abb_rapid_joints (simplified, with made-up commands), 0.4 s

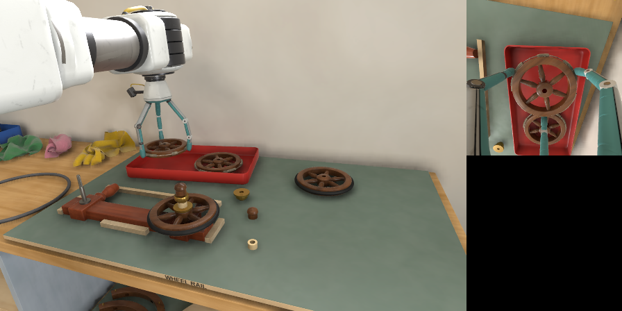R joints 89 -2 -93 28 -88 87 -129, 701 44 82, -2 0 -100, 93 -36 -2, 142, tips 0 -77 200, 67 39 201, -67 39 200. Torso joints 376. Base. Camera -73 -492 415, 86 34 -38, 35 -94 -6
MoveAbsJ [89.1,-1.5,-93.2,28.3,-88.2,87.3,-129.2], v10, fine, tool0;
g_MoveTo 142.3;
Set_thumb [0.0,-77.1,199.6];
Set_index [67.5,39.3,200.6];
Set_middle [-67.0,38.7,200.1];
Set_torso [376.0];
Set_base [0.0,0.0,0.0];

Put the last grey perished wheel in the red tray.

MoveAbsJ [88.7,-2.2,-93.4,26.5,-88.7,86.2,-129.2], v30, fine, tool0;
g_MoveTo 127.5;
Set_thumb [0.0,-57.6,201.4];
Set_index [44.5,25.6,202.5];
Set_middle [-41.9,22.9,202.1];
